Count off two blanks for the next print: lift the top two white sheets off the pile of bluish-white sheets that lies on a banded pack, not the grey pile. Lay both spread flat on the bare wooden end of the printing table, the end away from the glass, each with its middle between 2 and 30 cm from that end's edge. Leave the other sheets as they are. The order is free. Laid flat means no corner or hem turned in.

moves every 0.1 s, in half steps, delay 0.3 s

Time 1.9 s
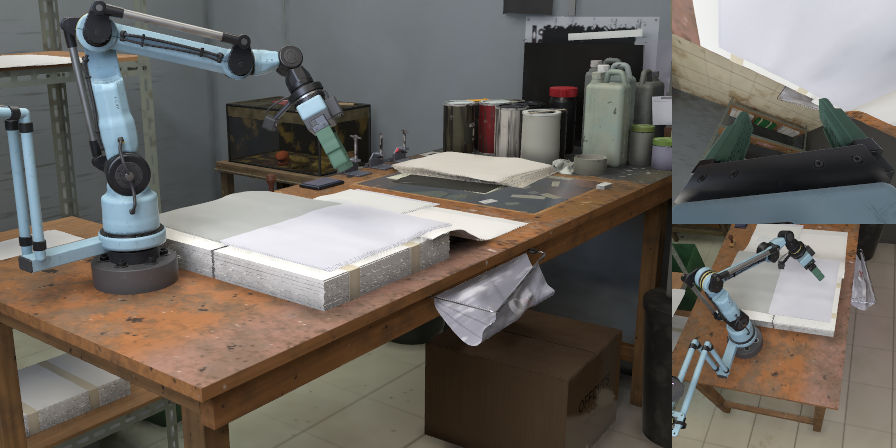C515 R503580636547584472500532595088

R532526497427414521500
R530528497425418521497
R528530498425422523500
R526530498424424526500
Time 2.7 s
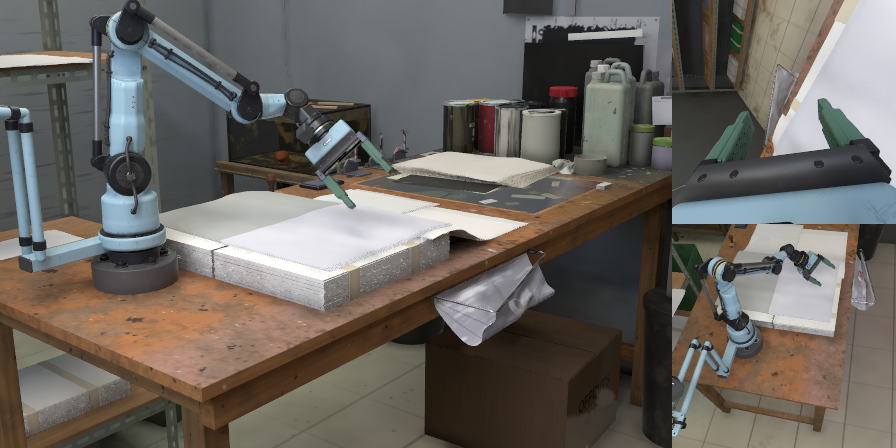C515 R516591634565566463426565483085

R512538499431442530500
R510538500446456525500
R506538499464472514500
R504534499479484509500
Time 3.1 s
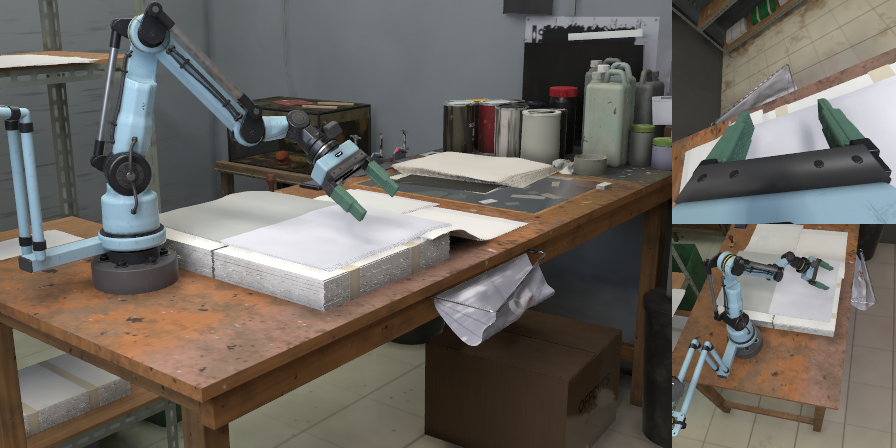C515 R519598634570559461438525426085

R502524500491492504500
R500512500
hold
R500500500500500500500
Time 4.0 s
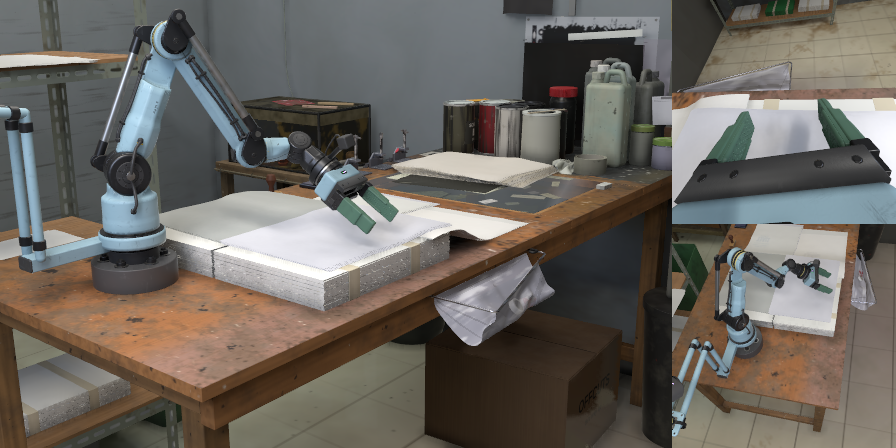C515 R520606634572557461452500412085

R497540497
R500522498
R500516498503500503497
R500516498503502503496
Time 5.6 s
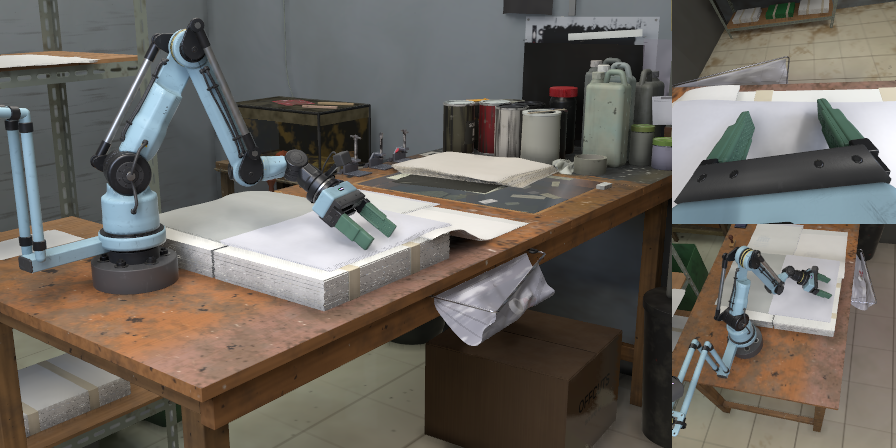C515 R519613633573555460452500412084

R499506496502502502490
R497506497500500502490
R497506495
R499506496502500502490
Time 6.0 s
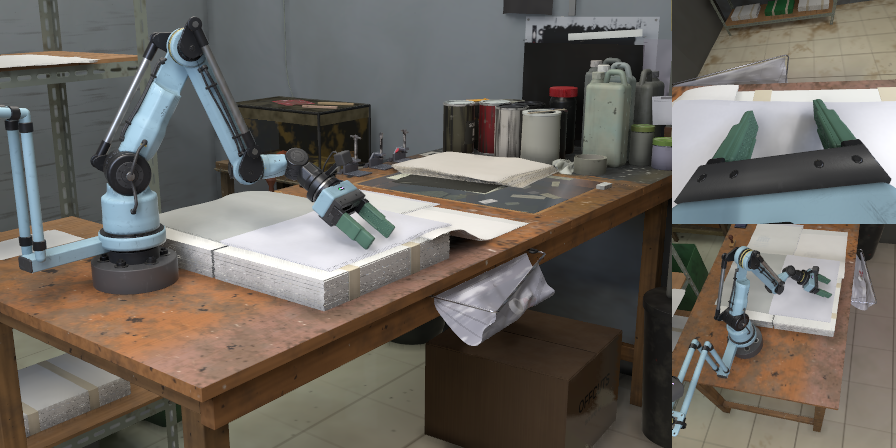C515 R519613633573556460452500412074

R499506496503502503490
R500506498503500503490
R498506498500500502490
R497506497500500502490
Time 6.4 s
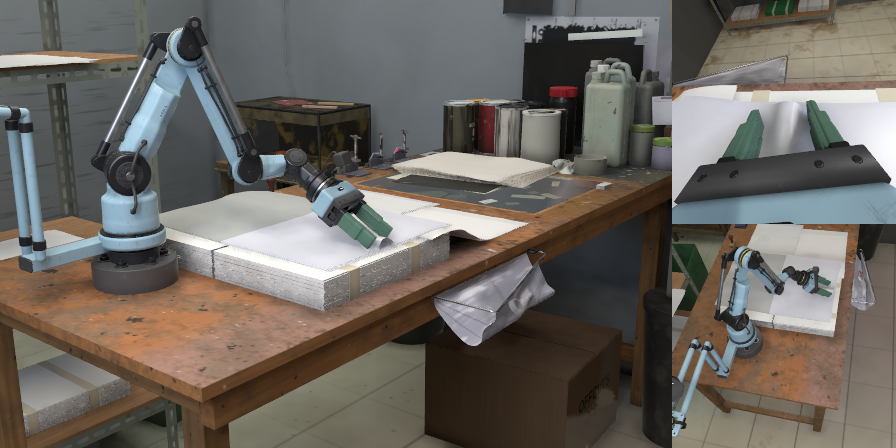C515 R519613632573556460452500412055

R497506497502502502490
R499506496502502502490
R499506496502502502490
R499506496500500502490
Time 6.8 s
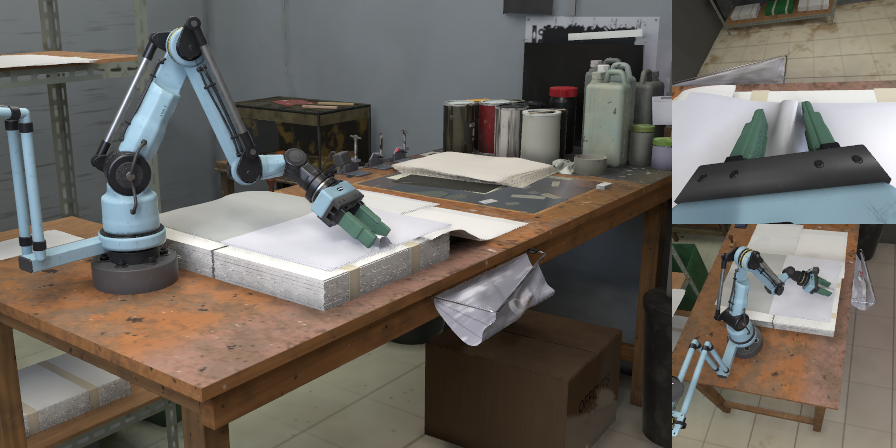C515 R519613631573556461452500412046

hold
R500506498502500502490
R497506497502502502490
R497504497502502502490
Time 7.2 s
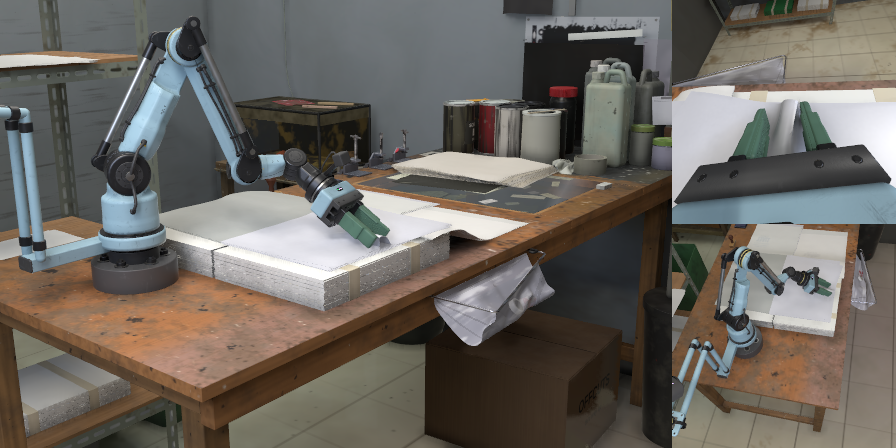C515 R518613631572556460452500412036

R497498497500502502490
R497484497500502502490
R497466495500502502500
R494446491500504500491
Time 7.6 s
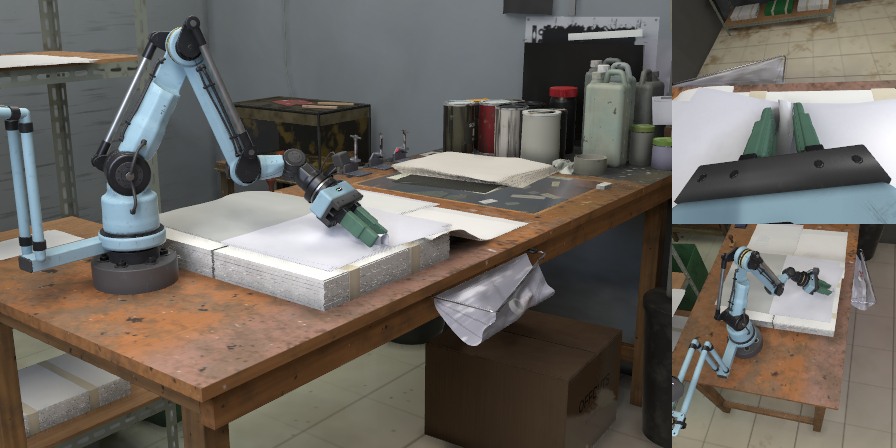C515 R518613631573556461452500412026

R491432490500506500491
R491430490500506500495
R494436491500506500495
R496460493500504500495
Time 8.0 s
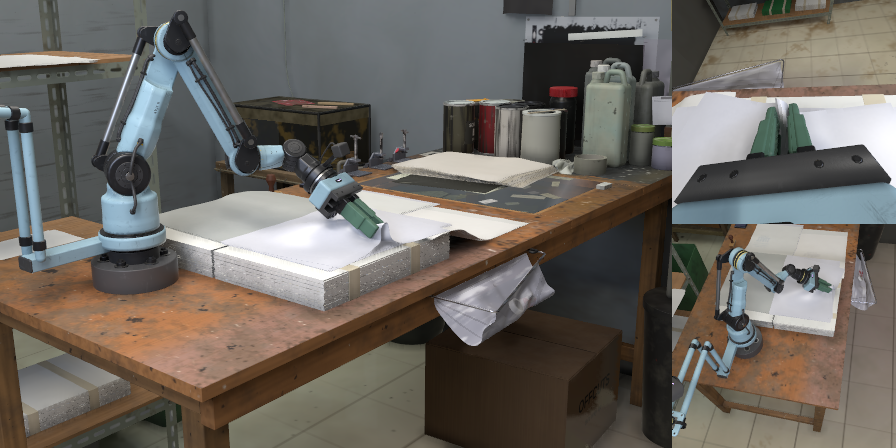C515 R517607630571557460451500413009

R498482498
hold
hold
hold
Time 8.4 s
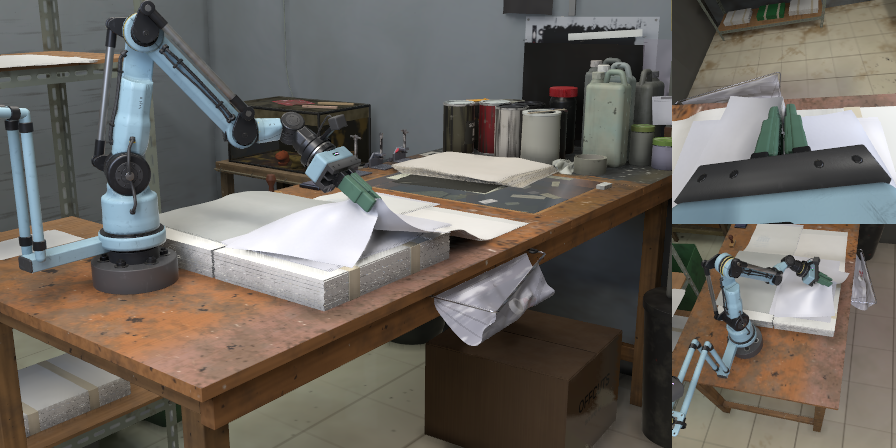C515 R516596628569558457447500415009

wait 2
R485486481500512498500
R469472464500524498500
R454464449500534500500
R448464444500538500500
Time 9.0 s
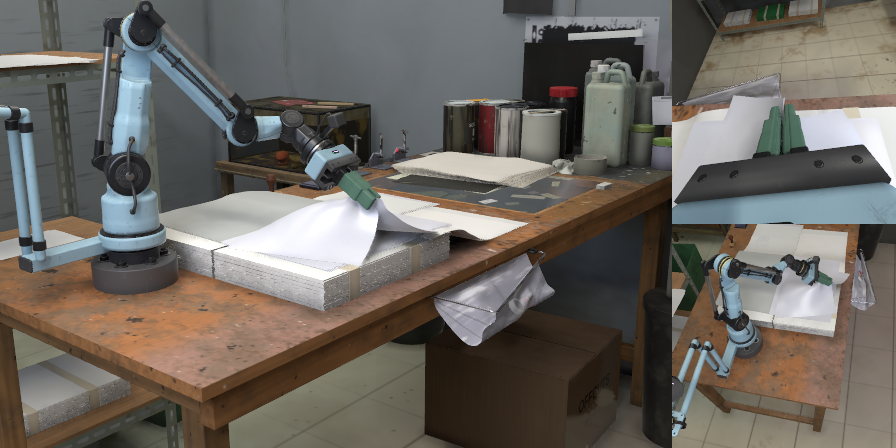C515 R516595628569558457447500415006

R443466439500542500500
R443470439500542500500
R441476440500542500500
R439480440500542500500
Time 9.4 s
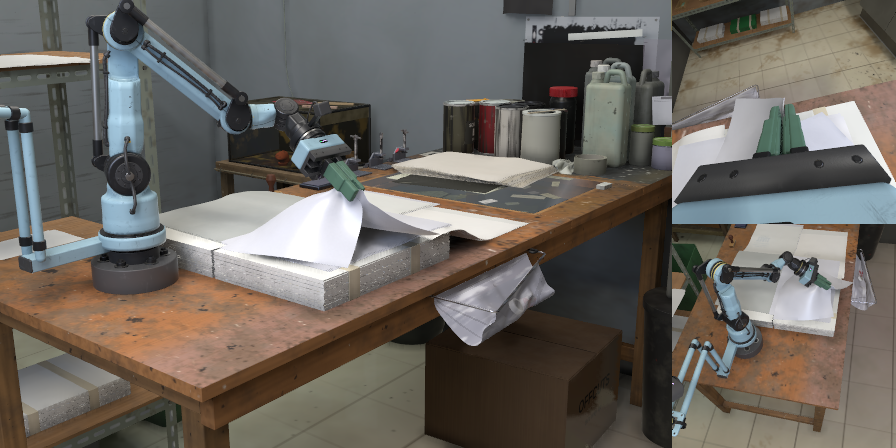C515 R507588618558557442429501429006

R437484438500542500500
R437488440500540502500
R435492439500540502500
R435496439500540500500
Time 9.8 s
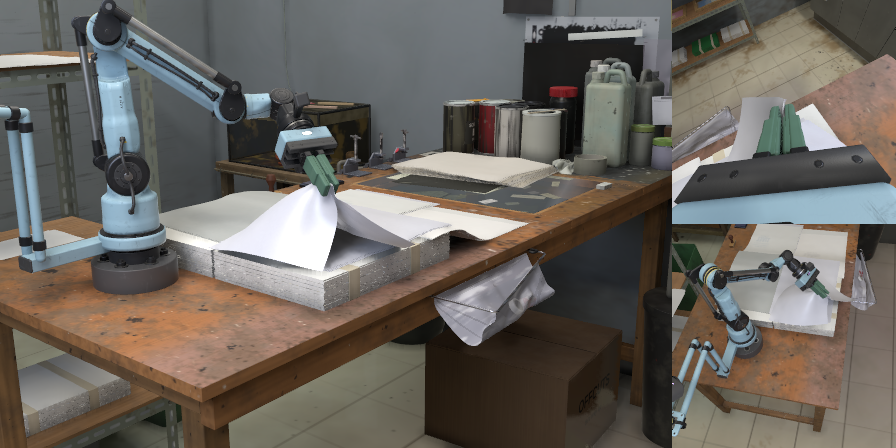C515 R495584606540558429412501452006

R435498439500542500500
R433500441500542500500
R433500441502542500500
R431500442502540500500
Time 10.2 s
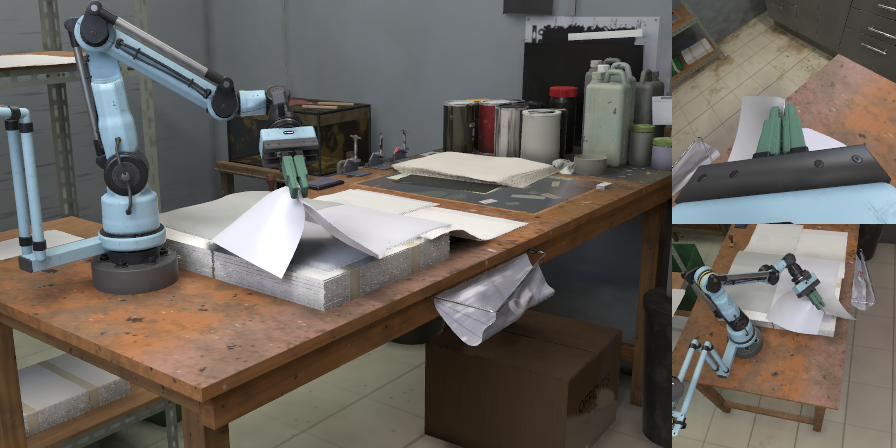C515 R483582594519558421403501477006

R431502442502540502500
R431506442500542502500
R431514442500542502500
R429522442502540500500
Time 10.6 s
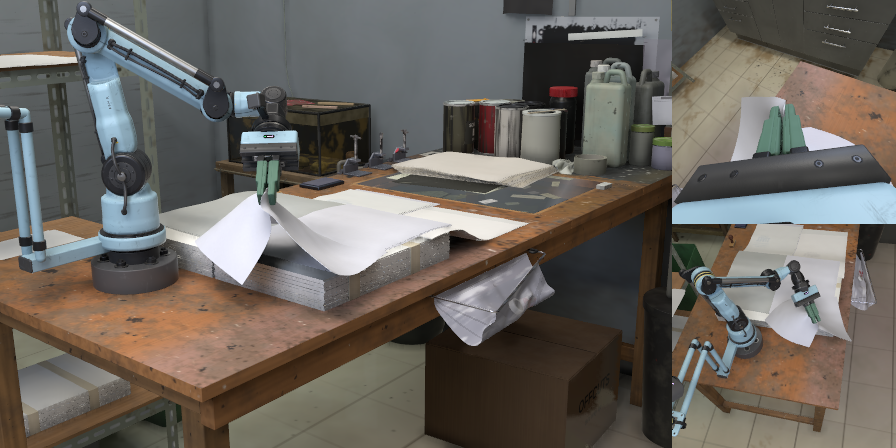C515 R471582584500559420400501501006

R429536442502540500500
R427550443502540500500
R432564446504536499500
R438576451505530497500
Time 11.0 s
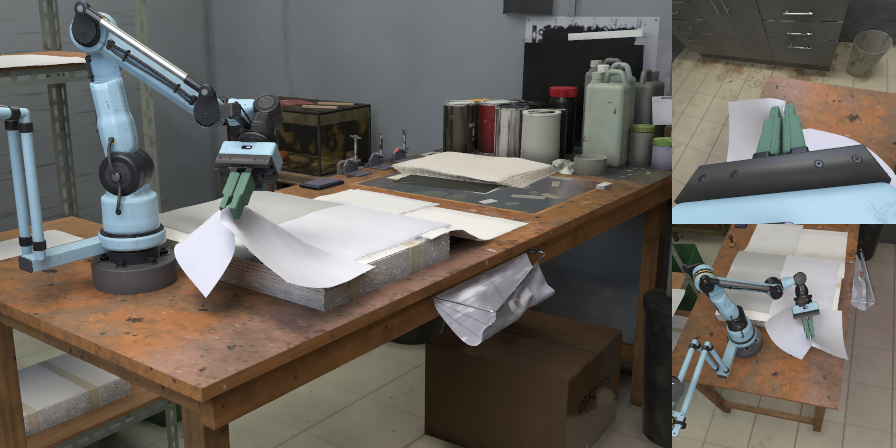C515 R456586571475561425405501532006

R446584459505524497500
R453588464507518494500
R459588466514512491500
R464586467521508485500
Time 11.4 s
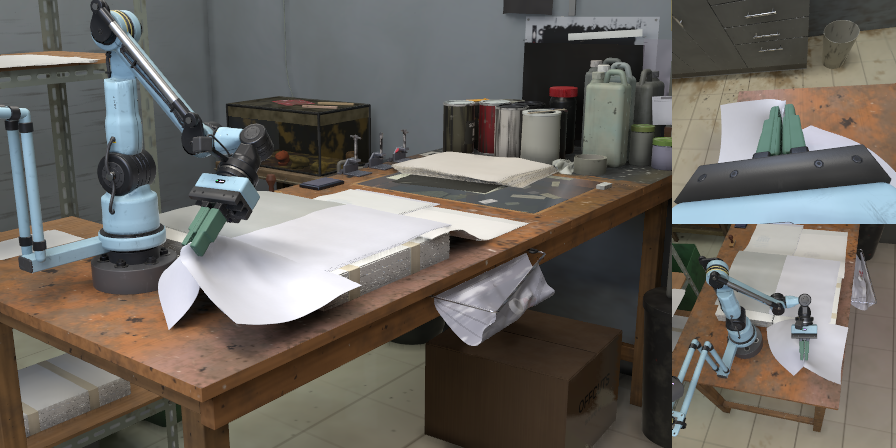C515 R443599560459563434415500553006

R466584467527504482500
R469580470526500480500
R476566477519498485500
R484550483512500491500
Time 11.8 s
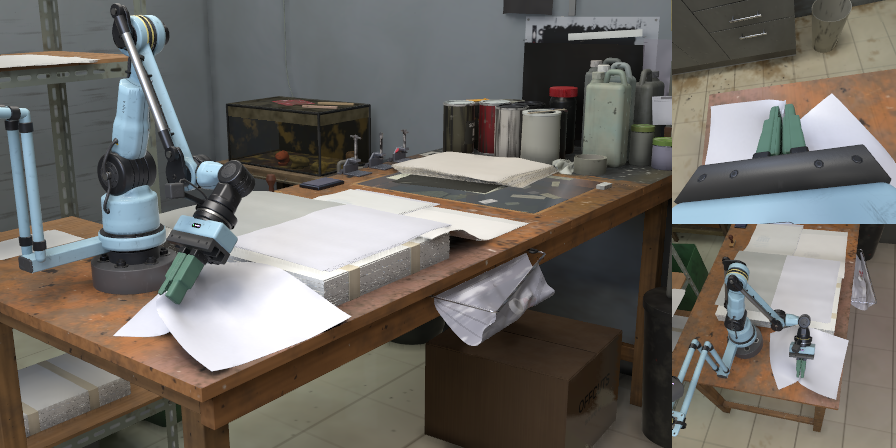C515 R434616554459572445420500560006

R492528492
R497512497
hold
hold
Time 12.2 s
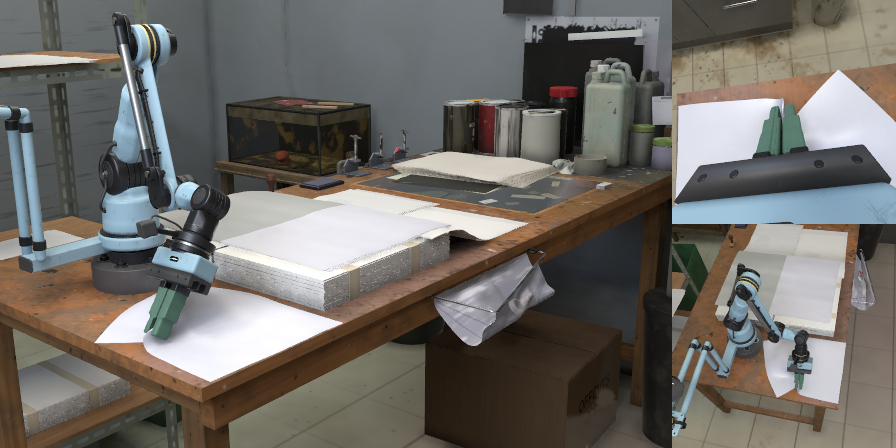C515 R430627549466581453420500560007

R498504498500500500509
R498502498500500500524
R497502497
R497502497500500502539
hold
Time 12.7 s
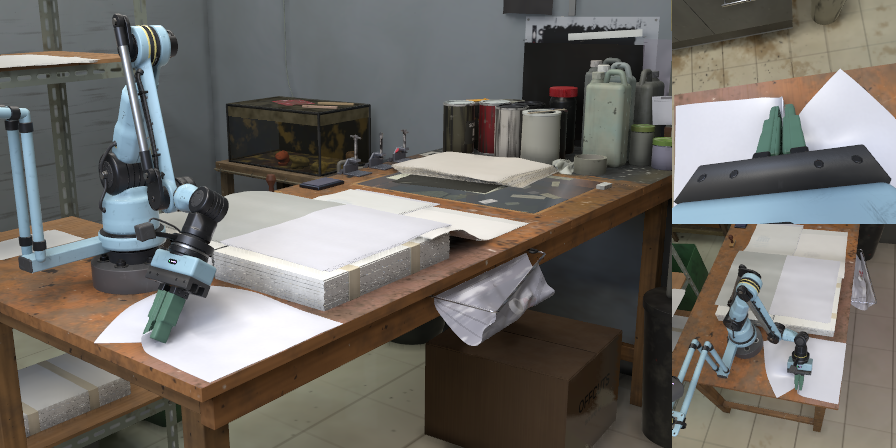C515 R430628549466582454420501560007

R500502498500500500537
R500502498
R500496498500498500517
R504474501495492503500
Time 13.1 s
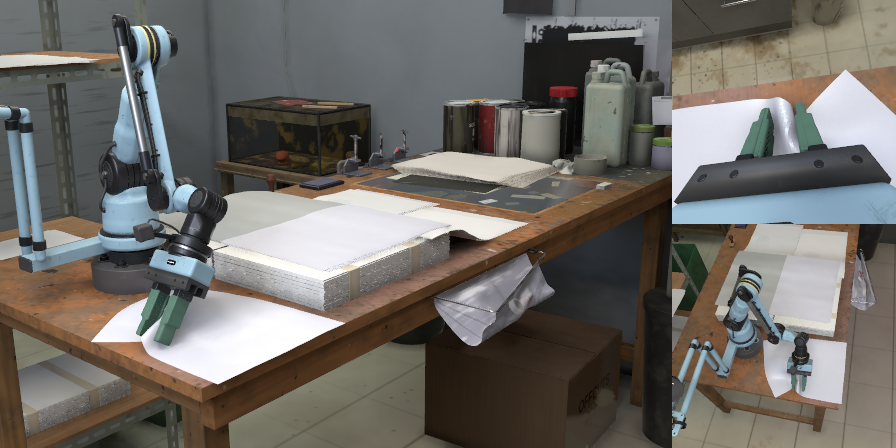C515 R429628548466582454420500560038

R510444506487486507511
R520416514482478510500
R530404522480472511507
R542408531479466509500
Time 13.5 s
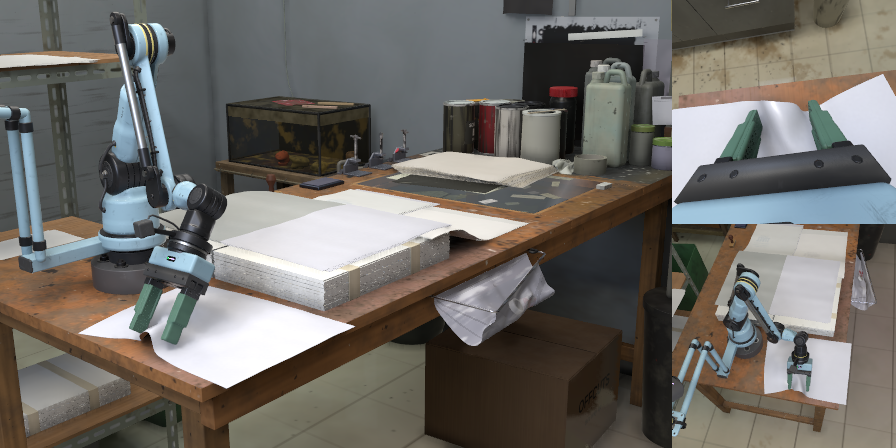C515 R430625548466581451418500557069

R550422540481462506503
R558442548485462505500
R566458557486460503500
R576474563490460502500
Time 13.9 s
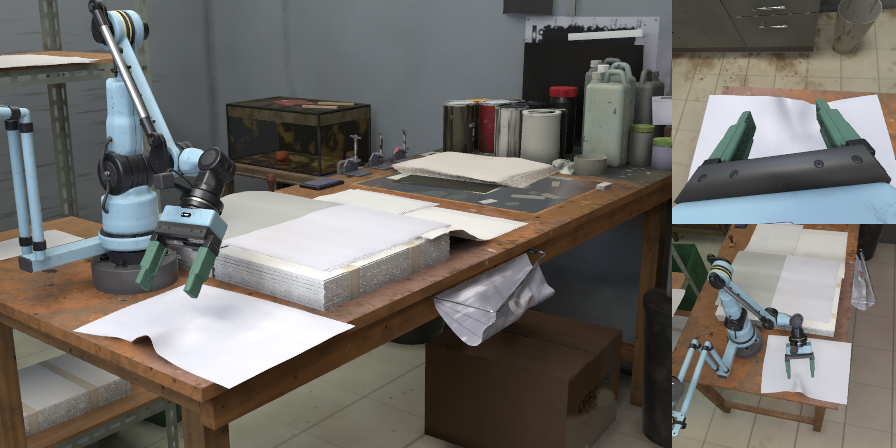C515 R436608553473571436408501540083

R581486570494458499500
R582494572496458499500
R583496576496458499500
R583498576496458499500
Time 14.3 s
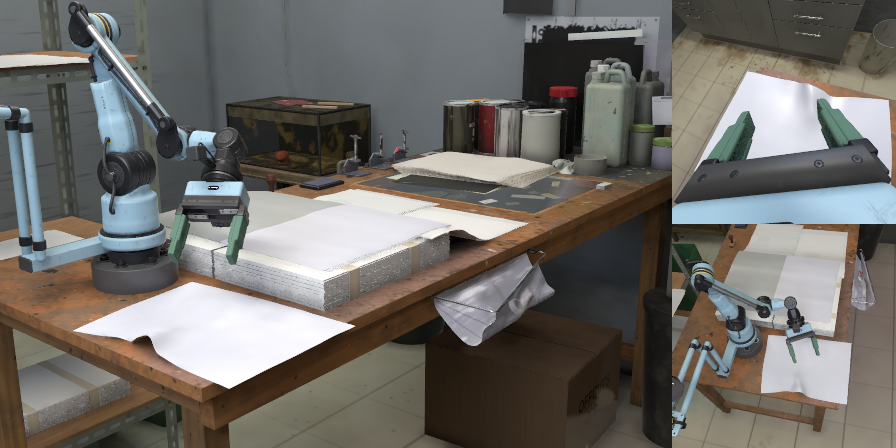C515 R449600564490565425401501515083

R585498577498458498500
R585498577498458498500
R586498579498458498500
R586500579498458498500
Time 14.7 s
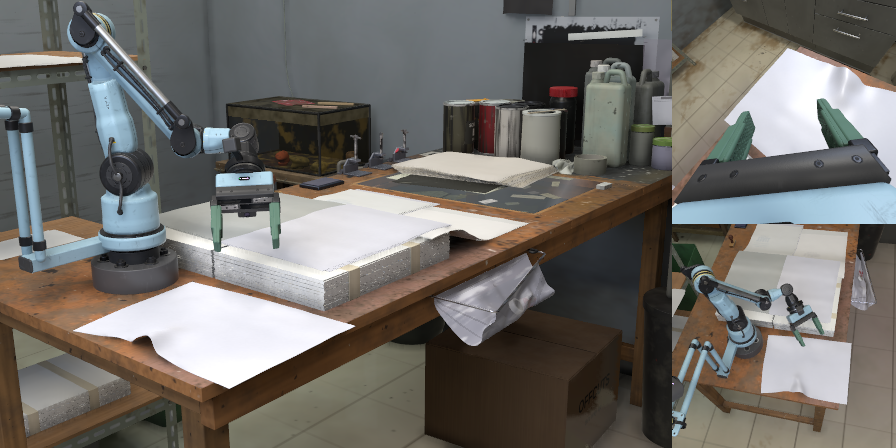C515 R465599579511563423401502487083

R584500579498458498500
R584498579498458498500
R584498581498456498500
R584498581497456497500
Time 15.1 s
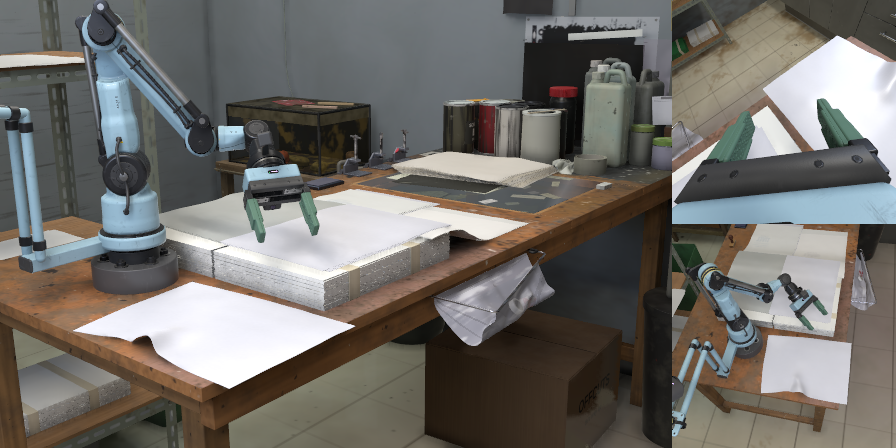C515 R481599594532561428408502460083

R582498582497458497500
R582500582498458498500
R580506582498458498500
R576516581498462498500
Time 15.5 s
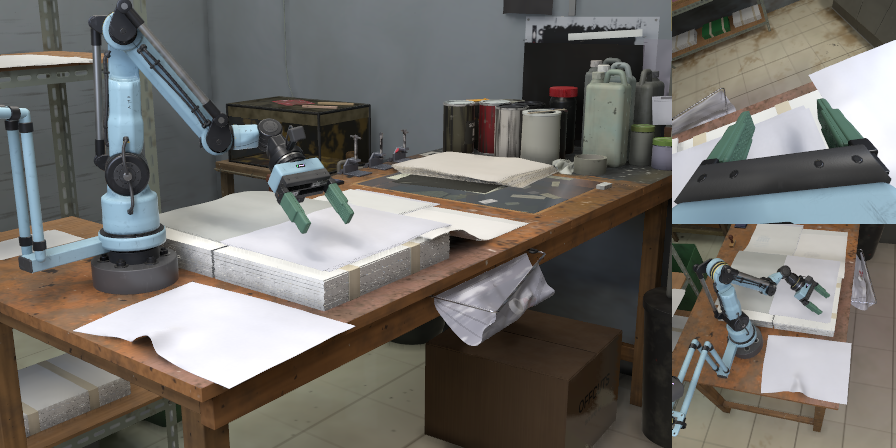C515 R497599609552559439423502436083

R569526577498466498500
R555532561498474500500
R538532543500482500500
R520522524500490500500
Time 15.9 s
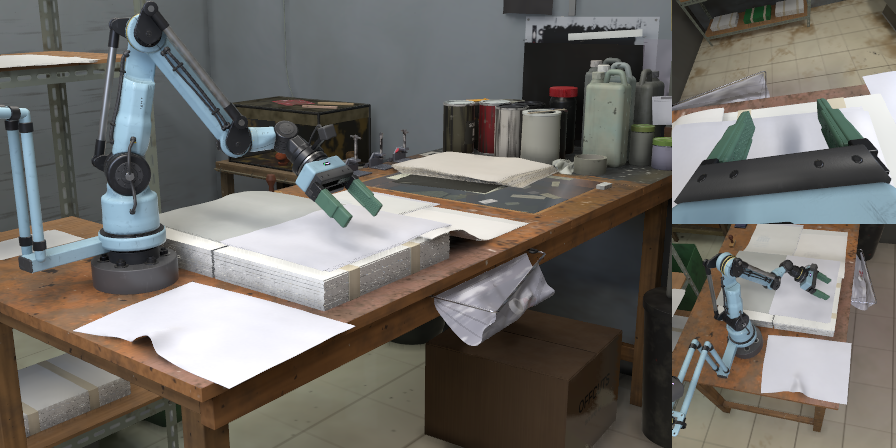C515 R513601625567558453442501418083

hold
hold
hold
R499520496
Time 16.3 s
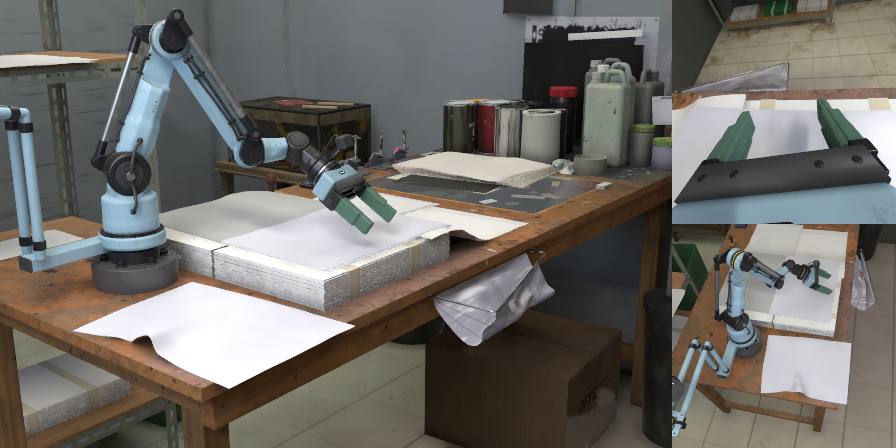C515 R519606633572557460452500412083

R497538497
R497544497
R500536498
R500522498
R500508500
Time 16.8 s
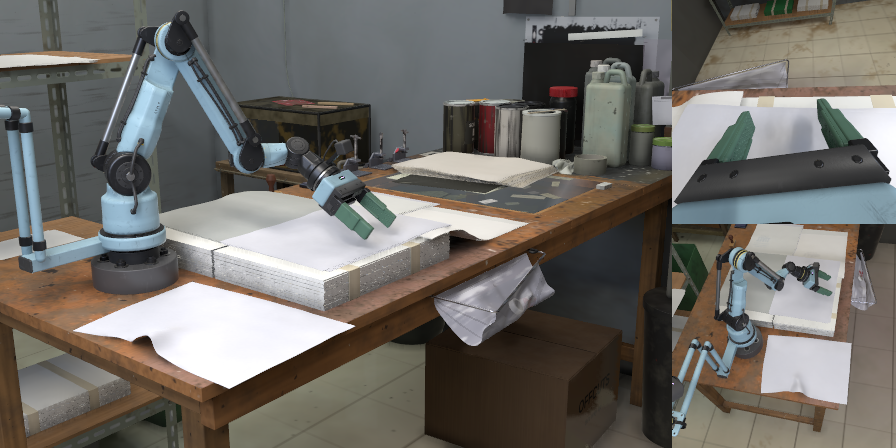C515 R519609632572557460452500412083

hold
hold
R500506498502500502490
R498506498502500502490
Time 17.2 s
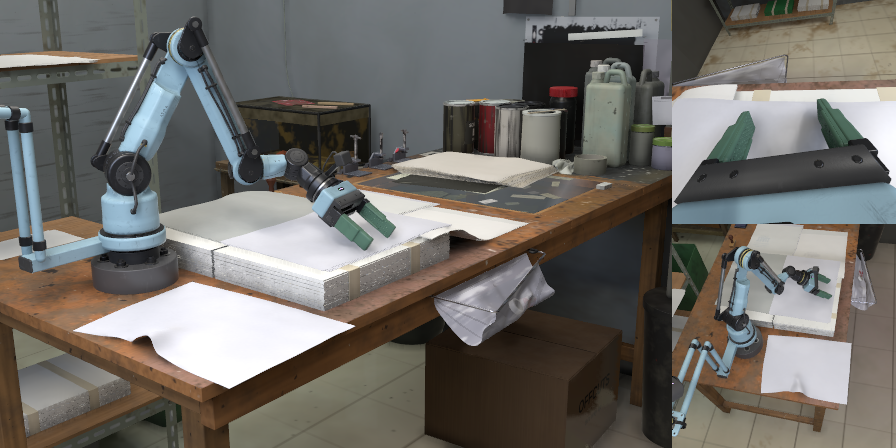C515 R519613632572556460452500412083

R497506497502502502490
hold
hold
R497506497
R497506495
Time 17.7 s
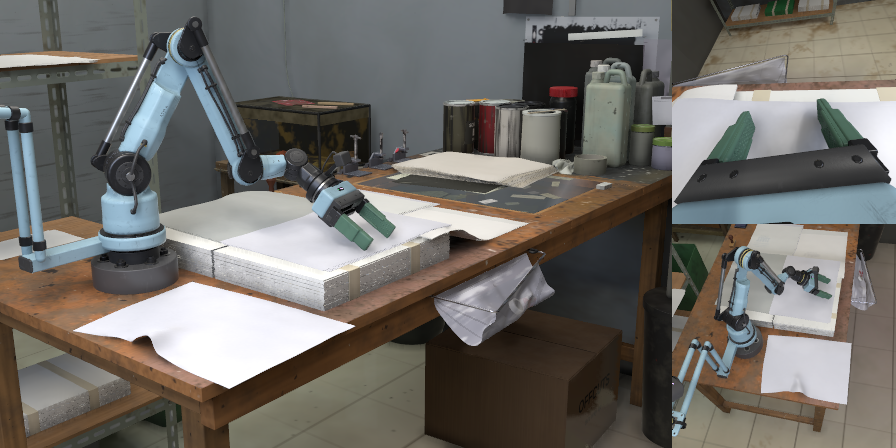C515 R519613632573556460452500412083

R497506495503500503490
R499506496503500503490
R500506498502500502490
R500506498500502502490
R499506496500502502490
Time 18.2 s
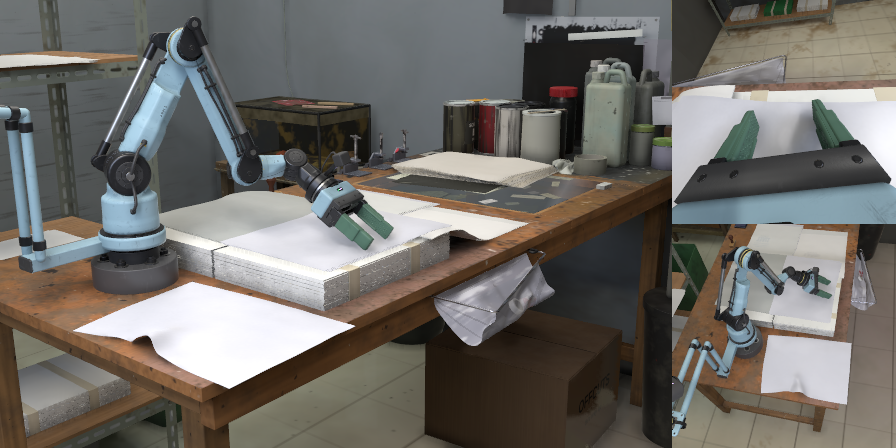C515 R519613631572556460452500412071

R497506497502500502490
R497506497502500502490
R497506497500500502490
R499506496500502502490
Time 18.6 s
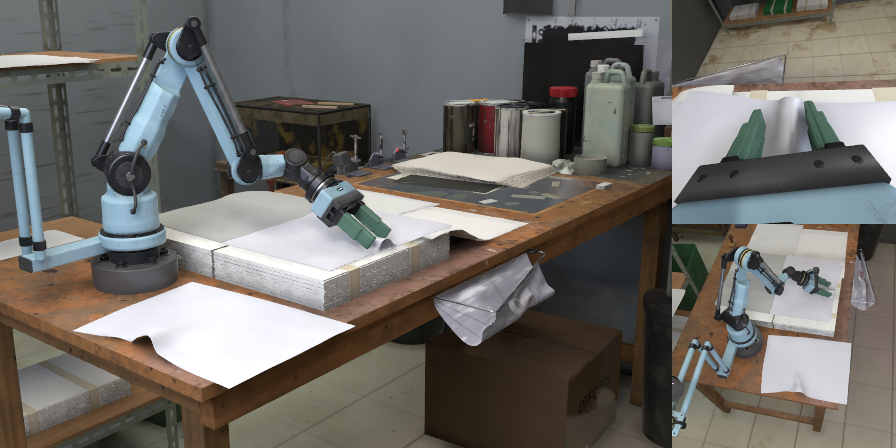C515 R518613631572557460452500412053

R499506496502500502490
R499506496502500502490
R497506497500500502490
R497506497500502502490
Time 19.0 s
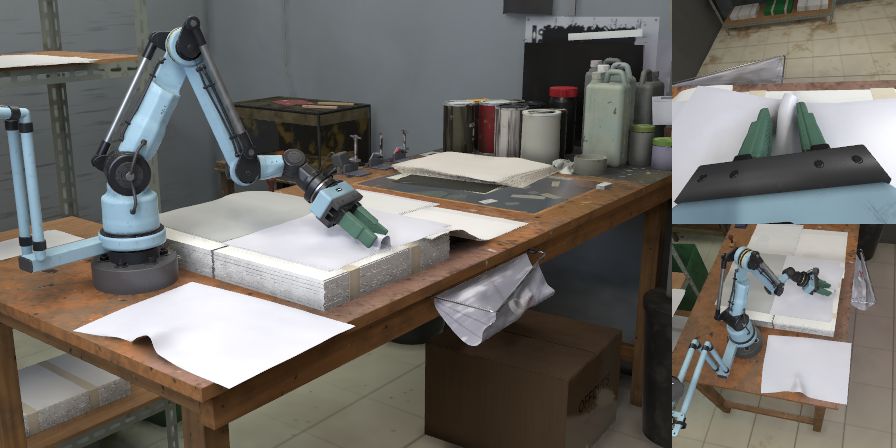C515 R518613631572556460452500412034

R500504498500502502491
R500498498502502502491
R497482497502502502494
R494464493
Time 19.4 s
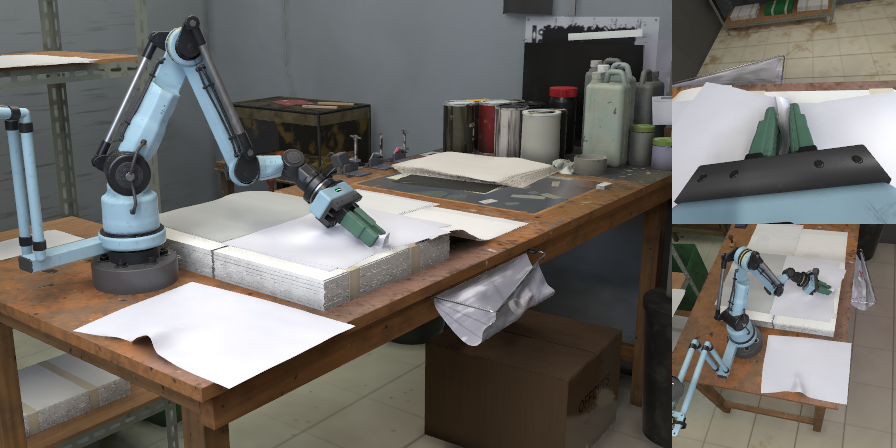C515 R518613630573556460452500412018

R494446491500504502500
R494434491500506500500
R492430492500506500500
R492438492500506500500
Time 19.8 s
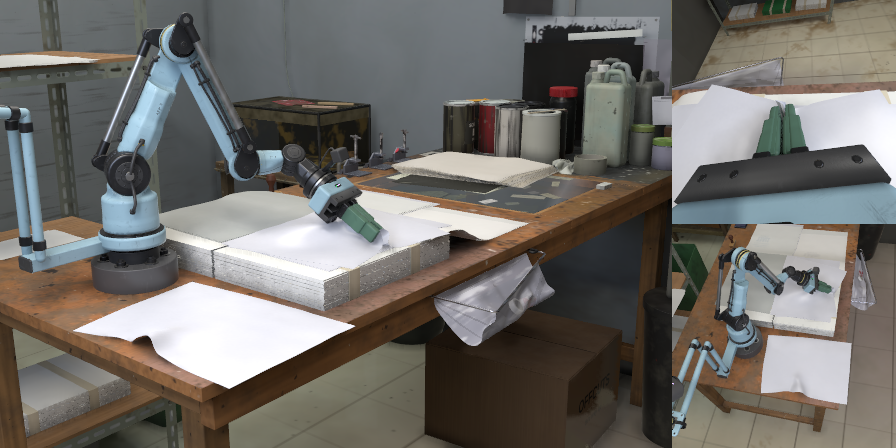C515 R517610629572557460451501413007

R494460493
hold
hold
hold
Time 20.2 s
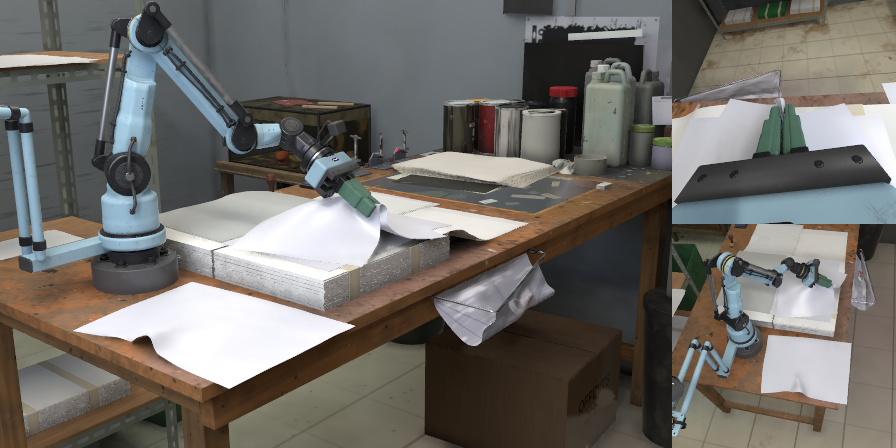C515 R516597628570558458448500415007

R486486483500512498500
R469472464500524498500
R454464449500534500500
R448464444500538500500
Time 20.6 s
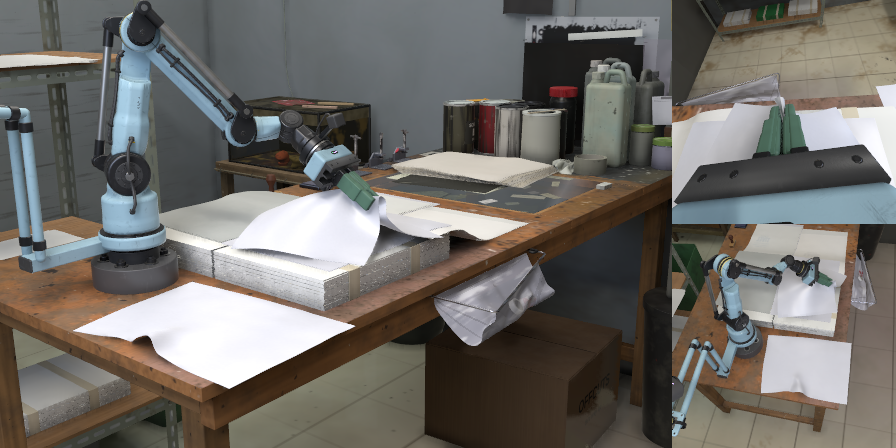C515 R515595627569558457447500415007

R444466441500542500500
R443470439500542500500
R441476440500542500500
R439480440500540500500
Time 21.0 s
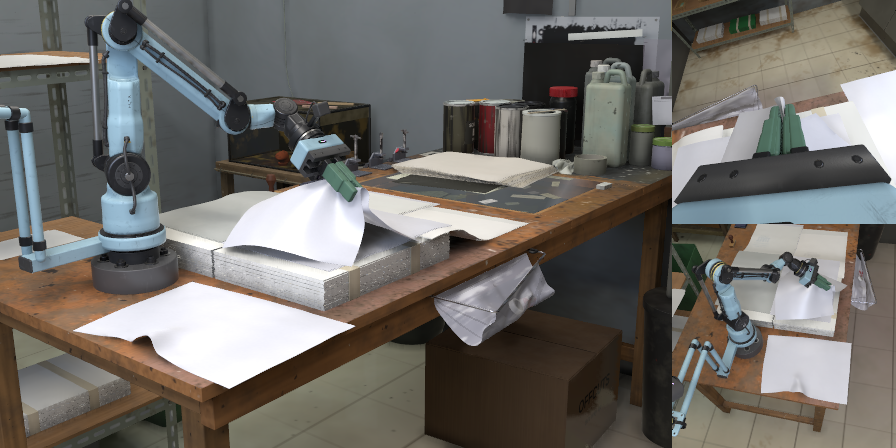C515 R506588617558558442429501430007

R437484438500540500500
R437488438500540502500
R434492437500542502500
R432496437500542500500
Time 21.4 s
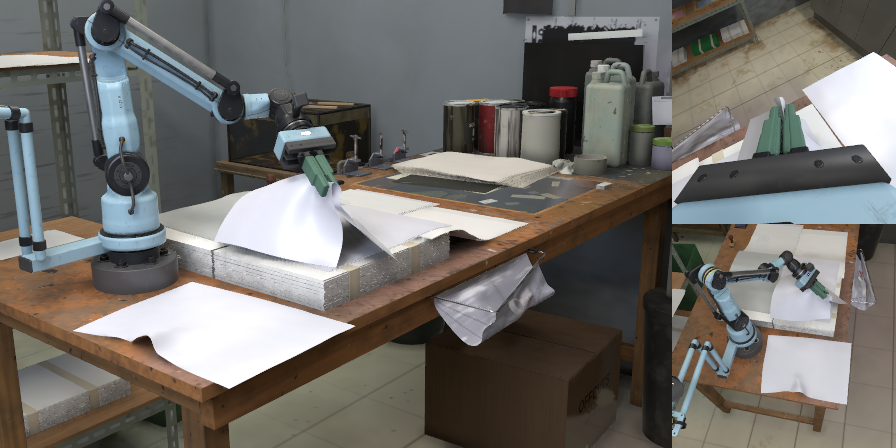C515 R495584606540558429413501452007

R431498438500542500500
R433500439500540500500
R433500439500542502500
R431500440500542502500
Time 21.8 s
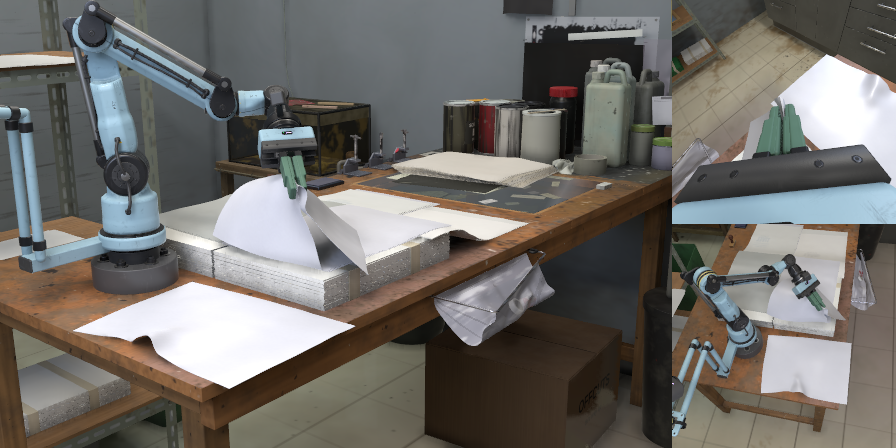C515 R482582593519558421403501477007

R431502442502542500500
R431506442502540500500
R429514440502540500500
R429522440502540500500
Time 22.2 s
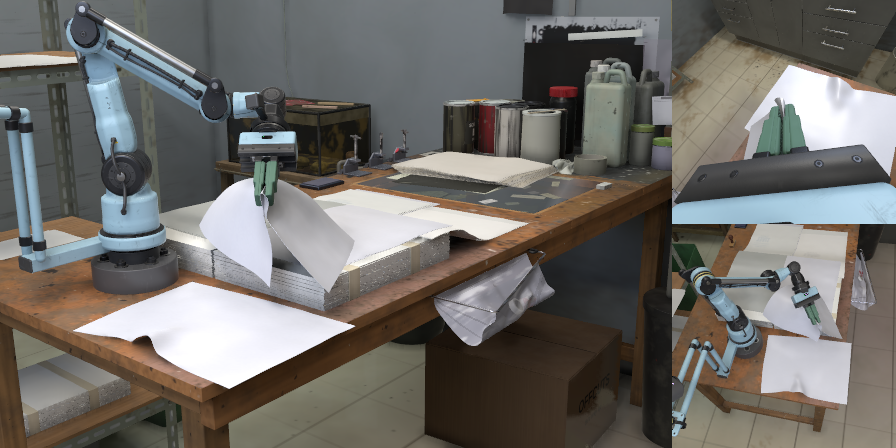C515 R469582581496559419400500505007

R427536441502540500500
R427550443502540500500
R430564446504536499500
R438574453504530499500
